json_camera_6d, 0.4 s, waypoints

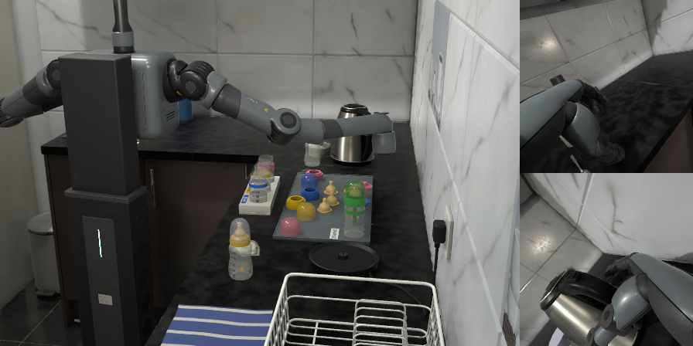R 381 -146 2282, -53 -13 84, 85 -9 52, 96, tips 18 -24 117, 28 100 125, 6 94 126, -17 100 121. L -438 -268 2485, 45 81 38, -51 58 -64, 68, tips 16 -4 123, 27 -88 125, 6 -89 125, -13 -40 67. Base. Camera 727, -1 -95 -32
{"right": {"position": [0.381, -0.146, 2.282], "rotation": [-0.011, -0.987, -0.159, 0.847, -0.094, 0.523], "gripper": 0.096, "thumb": [0.018, -0.024, 0.117], "index": [0.028, 0.100, 0.125], "middle": [0.006, 0.094, 0.126], "ring": [-0.017, 0.100, 0.121]}, "left": {"position": [-0.438, -0.268, 2.485], "rotation": [0.734, -0.093, -0.673, -0.510, 0.578, -0.637], "gripper": 0.068, "thumb": [0.016, -0.004, 0.123], "index": [0.027, -0.088, 0.125], "middle": [0.006, -0.089, 0.125], "ring": [-0.013, -0.040, 0.067]}, "base": [0.000, 0.000, 0.000]}

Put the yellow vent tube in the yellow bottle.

{"right": {"position": [0.392, -0.170, 2.246], "rotation": [-0.006, -0.987, -0.159, 0.860, -0.086, 0.503], "gripper": 0.096, "thumb": [0.018, -0.025, 0.117], "index": [0.028, 0.100, 0.125], "middle": [0.006, 0.101, 0.125], "ring": [-0.017, 0.101, 0.121]}, "left": {"position": [-0.438, -0.268, 2.485], "rotation": [0.734, -0.094, -0.673, -0.510, 0.578, -0.637], "gripper": 0.068, "thumb": [0.016, -0.004, 0.124], "index": [0.028, -0.089, 0.125], "middle": [0.006, -0.089, 0.125], "ring": [-0.013, -0.040, 0.066]}, "base": [0.000, 0.000, 0.000]}
